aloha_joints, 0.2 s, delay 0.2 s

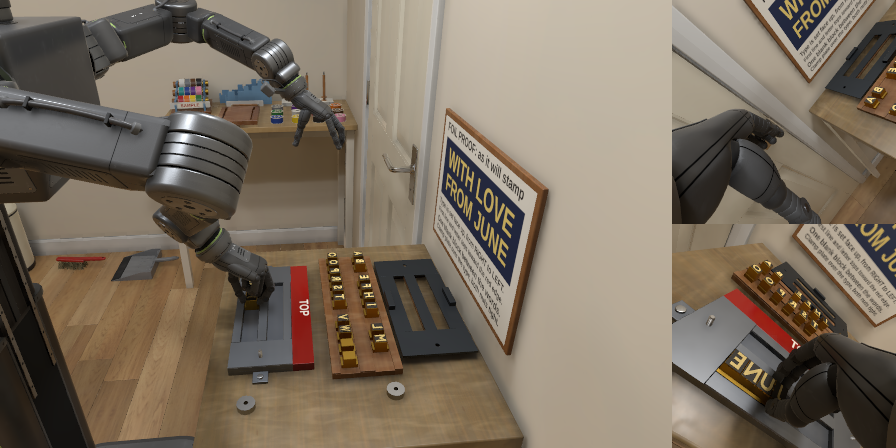R joints 86 18 -132 124 26 -80 131, 384 -51 31, 1 -1 -100, 100 -4 1, 16, tips 12 23 105, 20 52 105, 6 52 106, -8 35 47, -18 35 43. L joints 113 66 -122 113 69 -45 42, 529 264 213, 0 0 -100, -97 26 0, 81, tips 13 10 103, 18 -89 104, 3 -90 105, -11 -90 102, -24 -88 86. Torso joints 856. Base. Camera 462 -766 555, 9 88 -47, 99 -11 0
[1.965, 1.144, -2.133, 1.978, 1.213, -0.791, 0.737, 1.00, 0.013, 0.010, 0.103, 0.018, -0.089, 0.104, 0.003, -0.090, 0.105, -0.011, -0.090, 0.102, -0.024, -0.088, 0.086, 1.495, 0.314, -2.300, 2.156, 0.462, -1.403, 2.279, 0.20, 0.012, 0.023, 0.105, 0.020, 0.052, 0.105, 0.006, 0.052, 0.106, -0.008, 0.035, 0.047, -0.018, 0.035, 0.043, 0.856, 0.000, 0.000, 0.000]

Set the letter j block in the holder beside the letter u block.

[1.965, 1.144, -2.133, 1.977, 1.213, -0.791, 0.737, 1.00, 0.013, 0.010, 0.103, 0.018, -0.089, 0.104, 0.003, -0.090, 0.105, -0.011, -0.090, 0.102, -0.024, -0.088, 0.086, 1.493, 0.313, -2.300, 2.154, 0.461, -1.403, 2.280, 0.33, 0.013, 0.017, 0.105, 0.021, 0.059, 0.105, 0.006, 0.061, 0.106, -0.008, 0.034, 0.049, -0.017, 0.034, 0.044, 0.856, 0.000, 0.000, 0.000]
